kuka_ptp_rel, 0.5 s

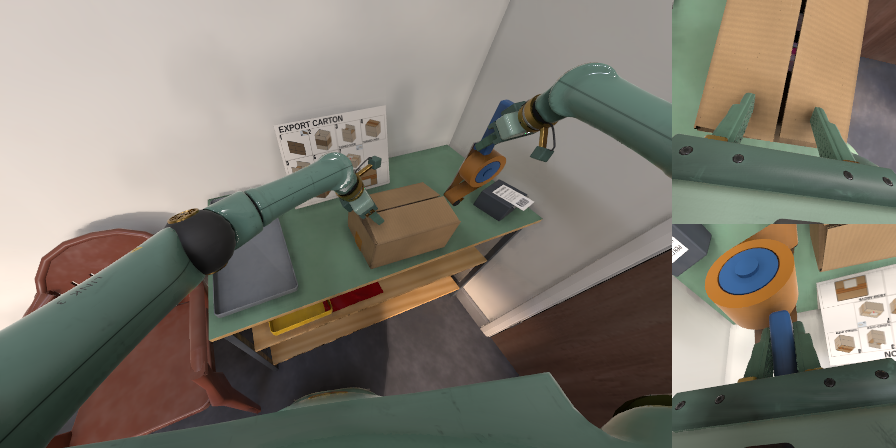R joints 85 64 -74 76 100 -72 -160, 620 -470 313, 57 6 -82, -19 98 -7, 22. L joints 73 -10 -78 44 98 -62 -15, 553 -170 163, 12 -57 -81, -98 -21 0, 65. Torso joints 380. Base. Head -7 50. Camera 128 -10 632, 64 -8 -77, -12 -99 0

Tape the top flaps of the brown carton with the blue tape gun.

R: PTP_REL {A1 -2.66, A2 0.11, A3 -0.20, A4 0.58, A5 -1.67, A6 3.36, A7 -0.49}
R: GRIP(0.0)
L: PTP_REL {A1 -0.91, A2 -0.65, A3 0.14, A4 -1.48, A5 -0.46, A6 0.83, A7 -1.43}
L: GRIP(66.2)
